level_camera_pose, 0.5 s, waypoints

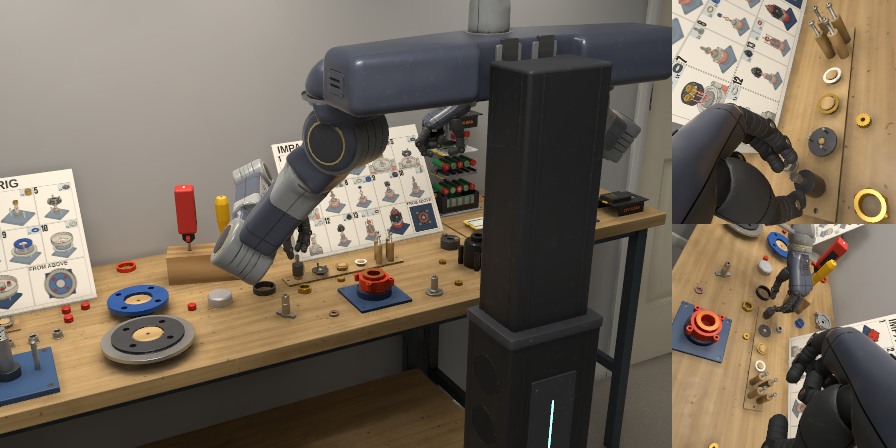R 224 468 1632, 1 100 0, -99 1 -12, 19, tips 17 23 106, 17 70 108, 6 44 75, -10 40 66, -21 39 59. L -108 663 1581, 2 100 3, -50 4 -86, 24, tips 15 -27 124, 24 -67 125, 6 -66 125, -10 -41 66, -21 -39 60. Base. Camera 743, -1 36 93, 100 2 0
R556617658501600500401501488019t500500500i500500500m500500500r500500500l500500500 L473666645502600503450504414024t500500500i500500500m500500500r500500500l500500500 B500500500

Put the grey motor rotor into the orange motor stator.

Rt500499500l501500501 L473670645502600503449503414022t500498500i500502500m500502500
